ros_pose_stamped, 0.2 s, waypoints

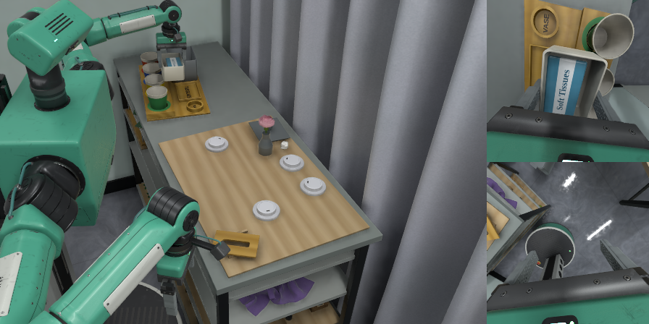R 356 -372 260, -1 0 -100, -23 -97 0, 110. L 248 775 160, -5 -4 -100, -98 -19 5, 82. Base. Camera 450 -997 1080, 4 78 -63, 100 -4 1
right_pose: {position: {x: 0.3556, y: -0.3719, z: 0.2595}, orientation: {x: 0.993, y: -0.116, z: -0.005, w: 0.000}}
right_gripper: {position: 0.1100}
left_pose: {position: {x: 0.2484, y: 0.7750, z: 0.1603}, orientation: {x: 0.771, y: -0.636, z: -0.006, w: 0.030}}
left_gripper: {position: 0.0816}
base: {forward: 0.0000, left: 0.0000, turn_left: 0.000}

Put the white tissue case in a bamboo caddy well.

right_pose: {position: {x: 0.3560, y: -0.3716, z: 0.2595}, orientation: {x: 0.993, y: -0.116, z: -0.005, w: 0.001}}
left_pose: {position: {x: 0.2760, y: 0.7910, z: 0.1393}, orientation: {x: 0.771, y: -0.636, z: -0.010, w: 0.043}}
left_gripper: {position: 0.0776}
base: {forward: 0.0001, left: 0.0000, turn_left: 0.000}
